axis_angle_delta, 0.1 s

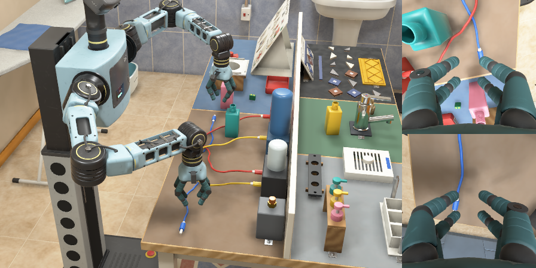R 405 -300 85, 1 -1 -100, 97 26 0, 28, tips 18 -22 131, 19 22 131, -19 22 131, -19 -23 131. L 410 290 128, 0 1 -100, -97 25 0, 29, tips 19 23 131, 19 -22 131, -19 -22 131, -19 22 131. Base. Camera 650 -1605 1136, -14 84 -53, 99 16 0

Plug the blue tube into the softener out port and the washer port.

right position: -2.1 -2.1 -1.2; rotation: 0.04 0.03 -1.00 11.8; gripper: 2.9; thumb: 0.0 0.0 0.0; index: 0.0 0.1 0.0; middle: 0.0 0.1 0.0; ring: 0.0 0.0 0.0
left position: -2.6 0.4 -4.5; rotation: -0.03 0.04 1.00 11.3; gripper: 2.9; thumb: 0.0 0.0 0.0; index: 0.0 -0.1 0.0; middle: 0.0 -0.1 0.0; ring: 0.0 0.0 0.0
base: 0.0 0.0 0.0
